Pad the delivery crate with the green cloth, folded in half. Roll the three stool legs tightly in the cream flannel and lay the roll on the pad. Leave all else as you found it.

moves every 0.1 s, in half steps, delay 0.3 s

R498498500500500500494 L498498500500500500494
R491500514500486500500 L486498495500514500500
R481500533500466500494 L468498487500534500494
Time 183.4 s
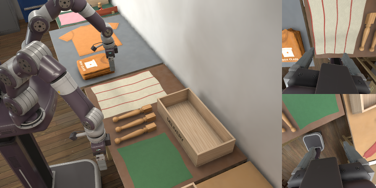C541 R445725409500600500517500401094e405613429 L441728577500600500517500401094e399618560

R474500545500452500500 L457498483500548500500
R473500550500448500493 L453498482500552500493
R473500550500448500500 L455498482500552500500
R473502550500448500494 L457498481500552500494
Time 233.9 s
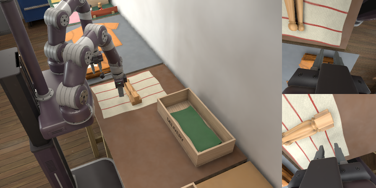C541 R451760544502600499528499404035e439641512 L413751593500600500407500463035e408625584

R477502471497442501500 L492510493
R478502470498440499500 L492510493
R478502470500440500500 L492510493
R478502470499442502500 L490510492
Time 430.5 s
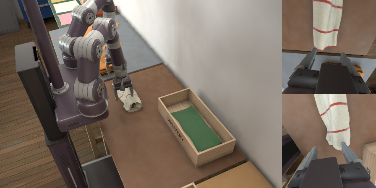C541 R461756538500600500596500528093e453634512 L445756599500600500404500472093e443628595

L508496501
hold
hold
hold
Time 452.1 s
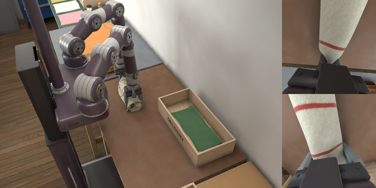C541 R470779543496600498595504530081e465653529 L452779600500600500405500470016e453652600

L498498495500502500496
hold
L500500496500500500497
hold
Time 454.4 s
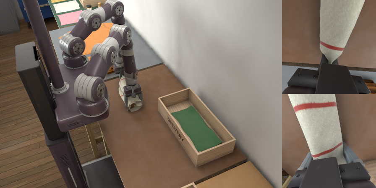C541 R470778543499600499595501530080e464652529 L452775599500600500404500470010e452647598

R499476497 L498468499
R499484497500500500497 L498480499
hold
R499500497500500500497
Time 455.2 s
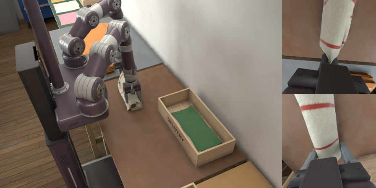C541 R470772543500600500595500530069e463646528 L452767600500600500404500470009e450640597

hold
hold
hold
hold
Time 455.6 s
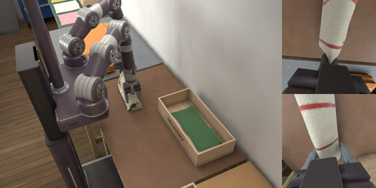C541 R470772543500600500595500530067e463646528 L452768599500600500404500470009e450640597

L499496497
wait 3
R508494480 L508490480
R516488459 L516484459
R525488437 L525484437
R531492420500498500497 L527490420500498500500
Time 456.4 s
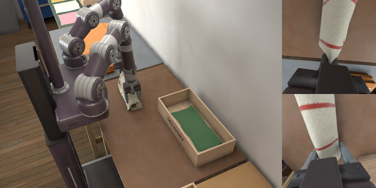C541 R470771542500600500595500530067e464646527 L453767598500600500405500470009e451640595

R537492411 L530494411
R537492409500498500497 L532494407
R537494409 L533494405498498499500
R538496408498500499497 L533494404
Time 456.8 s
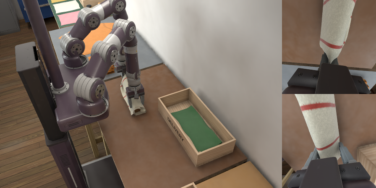C541 R477770526500600500595500531063e473642520 L459765583500600501405500469009e459638581

R537496405 L533496404
R537496405499498497497 L533496405
R539496406 L533494405498498499500
R538494408498498499497 L534492406
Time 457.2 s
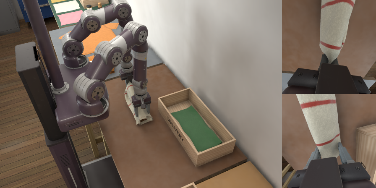C541 R485769507499600500595501531058e486641507 L466764562500600501405500468009e467637561

R537488411 L535488411496498499500
R538482414499498497497 L536480413
R539472421 L536470419498498499500
R538464425496498499497 L536462424
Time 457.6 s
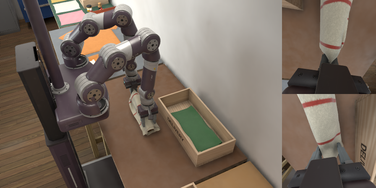C541 R494767487499600501594500533052e497640488 L474763542500600501406500467009e468636542

R540454432496498499500 L537452427501498498500
R538450440499498497497 L532448435
R522466466 L519466462
R506488490500500500497
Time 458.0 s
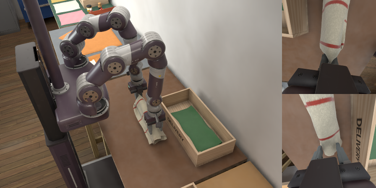C541 R502760470500600501594500534046e499632469 L482756526500600501406501466009e463631530

Re470504499
R501498503498500499497
hold
R497496501500500500497
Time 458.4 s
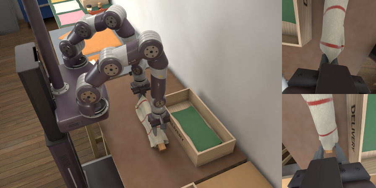C541 R505756466501600501594499535040e498629465 L485752521501600501406501465009e461629527

Re468504498
R499498502500500500497
Re468504498 L497498501
R497498501501500498497
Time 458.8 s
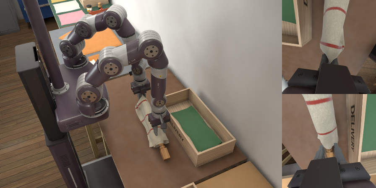C541 R505756466501600500594499535034e498629465 L485752521501600501406501466009e461629527

Re468504498
R497498501500500500497
hold
R497498501500500500497
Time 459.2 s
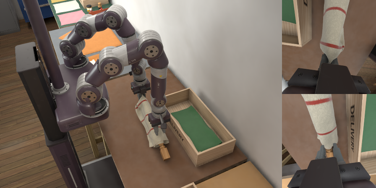C541 R505756466501600501594499535028e498629465 L485752521501600501406501465009e461629527

hold
R497498501500500500497
hold
R497498501500500500497
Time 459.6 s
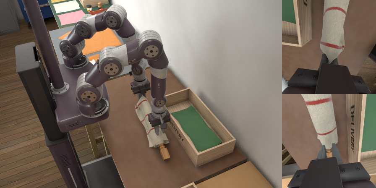C541 R505756466501600501594499535022e498629465 L485752521501600501406501465009e461629527

hold
R497498501500500500497
hold
R497498501500500500497
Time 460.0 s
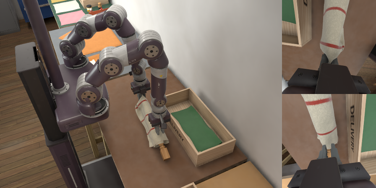C541 R506756466501600501594499535016e498629465 L485752521501600501406501465009e461629527

hold
R497498501500500500497
hold
R498498499500500500512
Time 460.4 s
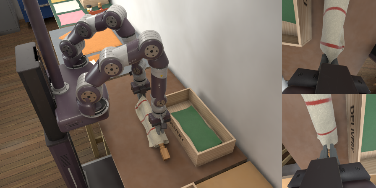C541 R506756466501600501594499535010e498629465 L485752521501600501406501465009e461629527

R501500492
R503502482504502500500
R505502476508502501500
R505504476509502504500
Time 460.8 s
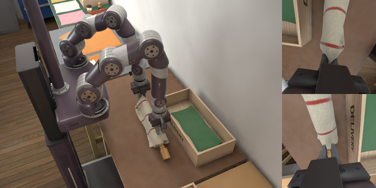C541 R506756465500600501594499535016e498629464 L485752521501600501406501465009e461629527

R506504474509502504516
R506502472509502504500
R507502471509502505500e502510456 Le500500500
R509504467509502505500
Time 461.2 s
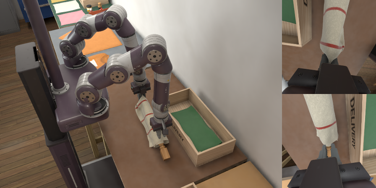C541 R507758460499600507594498533032e502630456 L485752521501600501406501466009e461629527

R506504457512502507512
R508508452515504506500
R508520452517502507505
R509526454519502507500
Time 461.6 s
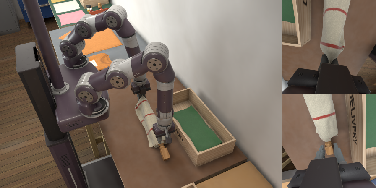C541 R509759452496599515595499532044e502633445 L485752521501600500406501466009e461629527

R507528455519500507503
R506530457517500505500
R504526467514500503500
R500512485508500501500
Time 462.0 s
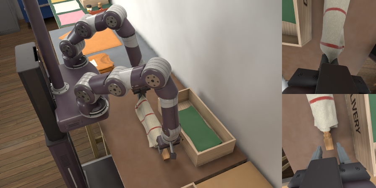C541 R512765442490595529595501530052e502641431 L485752521501600501406501466009e461629527

hold
hold
hold
hold
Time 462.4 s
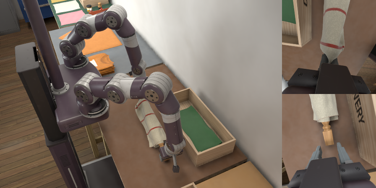C541 R512768438489593536595500530052e502647425 L485752521501600501406501466009e461629527

hold
R499498504
R498498506
hold
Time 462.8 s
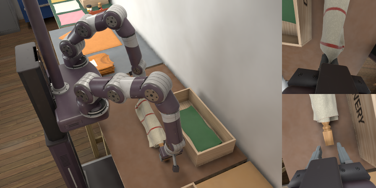C541 R512768438489593536595500530052e502647425 L485752521501600501406501465009e461629527

hold
hold
R497510507
R495522513
R493528517
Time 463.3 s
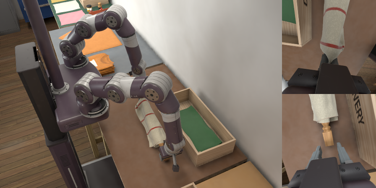C541 R512768438489593536595500530052e502647426 L485752521501600501406501465009e461629527

R493526517
R492526516
R492524514
R496514509
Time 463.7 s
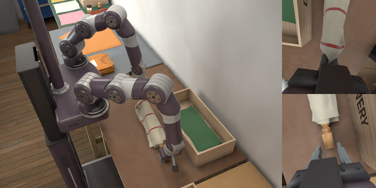C541 R512773441489593536595500530052e504652427 L485752521501600501406501465009e461629527

hold
hold
R497496501500500500495
hold
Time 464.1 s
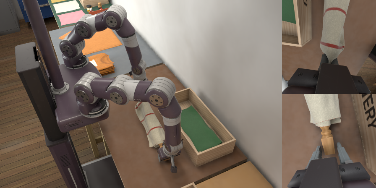C541 R511778443489593536595500530052e505655428 L485752521501600501406501465009e461629527

R497498501500500500495
hold
R497498501500500500495
hold
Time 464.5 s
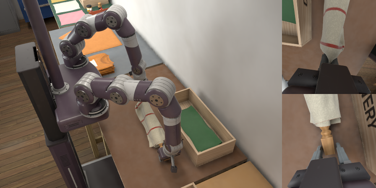C541 R511778443489593536595500530042e505655428 L485752521501600501406501465009e461629527

R497498501498500499495
hold
R497498501500500500495
hold
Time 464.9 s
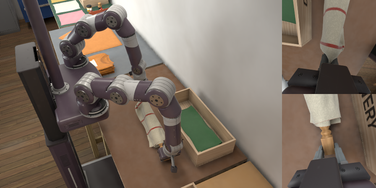C541 R511778443488593536595500530032e505655428 L485752521501600501406501465009e461629527

hold
hold
hold
hold
R497494503498500499500 L495514507
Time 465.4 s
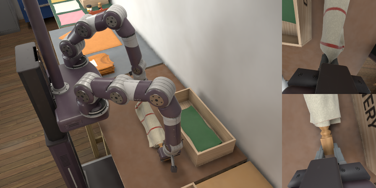C541 R511778443488593535595500530031e505655428 L485752521501600501406501465009e461629527

R496492505494500498500 L493530512
R498492506494500498500 L494536515
R496490505494500498500 L494534515
R496490505494500498500 L493534512
R496490505494500498500 L494534510
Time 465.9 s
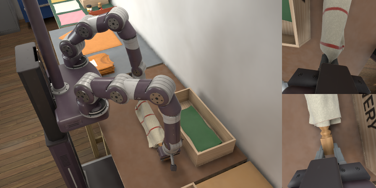C541 R511777444489594532595500530031e506653429 L484757523500600501406501466009e464633528

R496490505496500499500 L495534509
R496492505496500499500 L495534509
R496492505496500499500 L496534509
R496492505496500499500 L496532509
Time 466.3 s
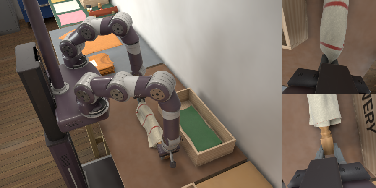C541 R511775444491596528595500530031e506651432 L483765525500600501406500466009e467640528

R496492505496500499500 L495532507
R496492505496500499500 L495530507
L496518505
R497496503
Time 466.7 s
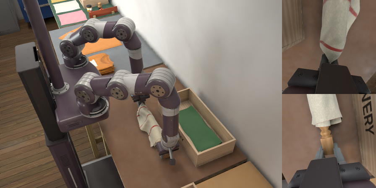C541 R510774445492597524595500530031e506649434 L483773527500600500406500465009e470647529

hold
hold
hold
L497500501
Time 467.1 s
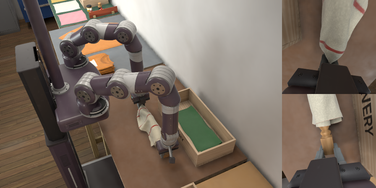C541 R511774445493597523595500530031e506648435 L483775527501600500406501466009e471649529

R494496504
hold
hold
hold
hold
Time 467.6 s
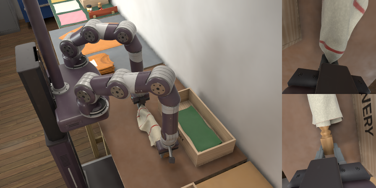C541 R510774445493597523595500530031e506648435 L483776527501600500406501466009e471649529

hold
R495492513498500499500 L497492501
R493488523493500497500 L497486501
R492486527489500496500 L497484501
R492486527489498496500 L497486501
R494486526489498496500 L497486501
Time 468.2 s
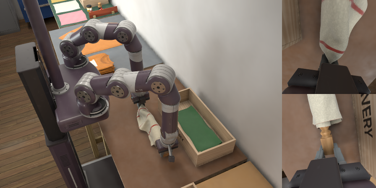C541 R510773448494598520595500530031e506646438 L483774527501600500406501466009e470648529

R493486523489498496500e500486543 L498486499e502494501
R489488522491498496500 L498488499
R487490523493498497500 L497490501
R487492523494498498500e491496533 L497492501e501496503
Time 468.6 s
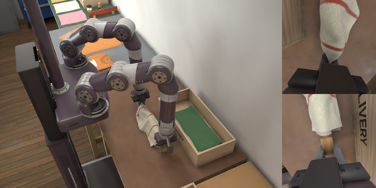C541 R510770453497599510595500531031e506643447 L483771527501600500406501465009e470645529

R488496521496500499500 L497492501
R490498513498500499500e498500516
Re504500506
Re506502500
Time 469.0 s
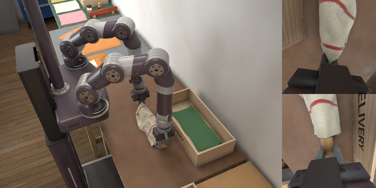C541 R508769457498600505595500532031e502641454 L483770527501600500406501465009e469644529

Re504502500
Re504500500
Re504500500
R496498500e504502500 L495498502
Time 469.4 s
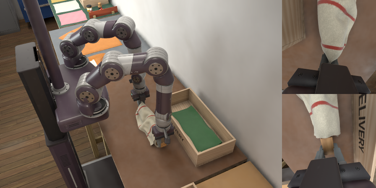C541 R508769457498600505595500532031e502641455 L483770527501600500406501466009e470644529

Re503502497
L497498503
R496498500
hold
hold
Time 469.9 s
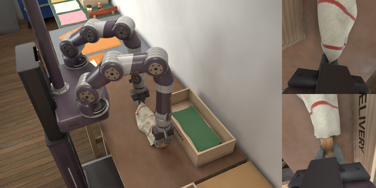C541 R508769457498600505595500532031e502641455 L483770527501600500406501466009e470644529

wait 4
R498498493 L497502501
R501498486 L497504501
R503498482 L497504503
R503498486 L496504505
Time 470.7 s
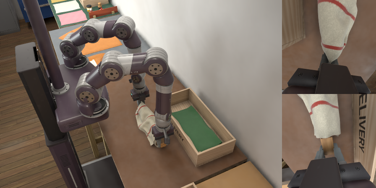C541 R508769457498600505595500532031e502641454 L483770527501600500406501465009e470644529

R496498505 L492504516
R488498525 L486502531
R480496546 L479502548
R472496560 L475500559
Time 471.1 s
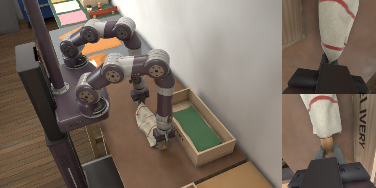C541 R509769454498600505595500532031e503641452 L482771528501600500406501465009e470645531

R469498567 L472498566
R469498569 L471498568
R467498569 L473498569
R469498569 L473496569
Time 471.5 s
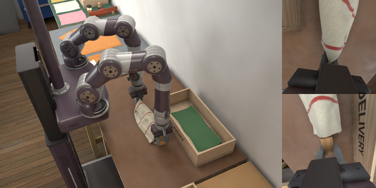C541 R505769464498600504595500532031e499641463 L478772539500600500406500466009e468645541

R469500569 L473496569
R469500569 L473496569
R471498570 L475496570
R471498570 L475496570
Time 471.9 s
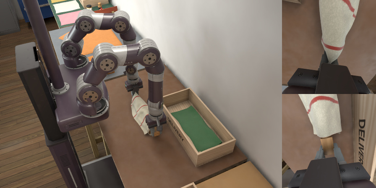C541 R500769479499600504595500532031e493641476 L472772554501600500406501466009e462646554

R471498570 L475498570
R469498569 L473498569
R469498569 L475496570
R469500567 L476496568
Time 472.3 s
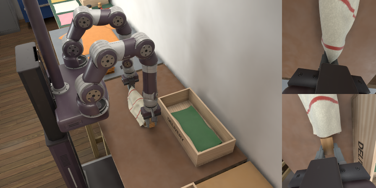C541 R494769494499600504595500532031e487641490 L466772569501600500406501466009e457646567

R473500564 L476496566
R474498561 L479496560
R478498551 L482496551
R481500538 L486498542
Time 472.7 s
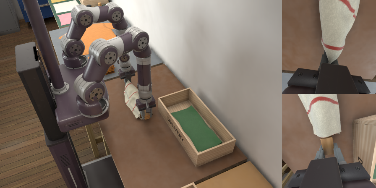C541 R488769509499600503595500532031e482642503 L460772583501600500406501466009e452645580

R488500519 L491498522
L498496506
hold
hold
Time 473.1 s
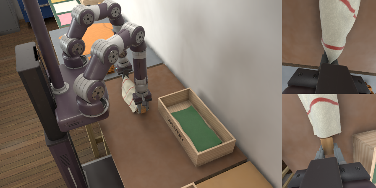C541 R483769519499600503595500532031e479642511 L456772594501600500406501465009e449646588

hold
R498498499
hold
L501498496
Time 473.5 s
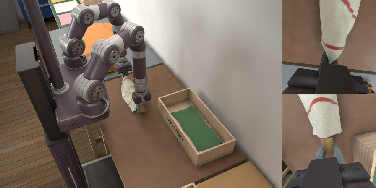C541 R483769519498600504595500532031e479642511 L457772594501600500406501466009e449645587

hold
hold
hold
R499500497502500501490
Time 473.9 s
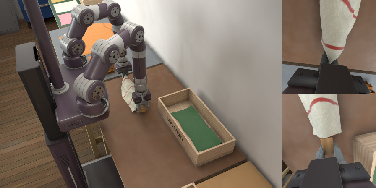C541 R483769519498600504595500532031e479642511 L457772594501600500406501465009e449646587

R499502497
hold
R499500497501500498510
R498500499501500498505
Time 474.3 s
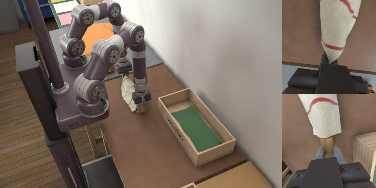C541 R483769519498600504595500532031e480642511 L457772594501600500406501465009e449646587

R496498499500500500500
hold
hold
hold
